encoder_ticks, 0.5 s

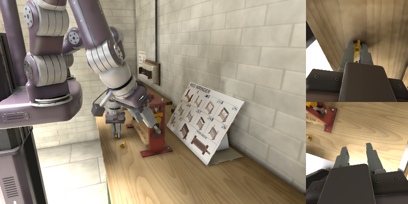R joints 58 23 1 131 -120 -39 44, 334 -392 277, 48 25 -84, 45 -89 -1, 40. L joints -31 53 23 114 -1 -9 103, 300 45 22, 0 0 -100, 95 -32 0, 17. Torso joints 793. Base. Camera 184 -898 499, 31 90 -30, 95 -32 -1
2702,2307,2060,3533,679,1601,2549,40,1697,2649,2304,3347,2039,1941,3216,17,793,0,0,2048

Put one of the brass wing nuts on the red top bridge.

2702,2307,2060,3533,679,1602,2549,40,1719,2479,2243,3469,2006,2047,3180,8,793,0,0,2048
